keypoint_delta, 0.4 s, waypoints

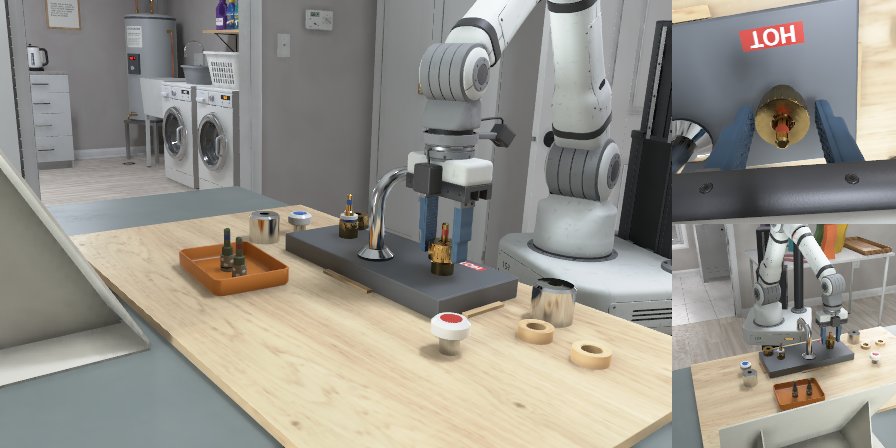R 148 240 803, 1 100 0, 55 0 -83, 49. Camera 1117, 1 26 97, 100 -3 0

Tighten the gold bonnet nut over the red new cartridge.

R500500500521499466479500534
